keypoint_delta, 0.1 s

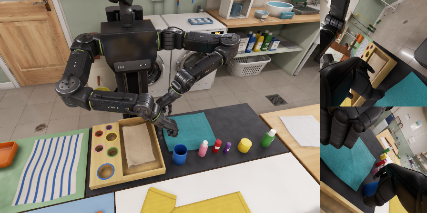R 45 613 462, 3 98 -20, 98 1 17, 33, tips 12 8 104, 13 71 105, 5 37 62, -8 34 55, -18 32 50. L 22 612 594, 3 98 -20, 98 1 18, 33, tips 13 -8 104, 13 -70 106, 5 -37 62, -9 -34 55, -18 -33 50. Base. Camera 715, 1 69 73, 100 -2 0

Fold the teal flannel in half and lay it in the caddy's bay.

R564500524496500497505499497t500499500i500501501m500500499r500500500l500500500 L567501524501499499500500501i500500500m500500499r500500500l501500499 B500500500
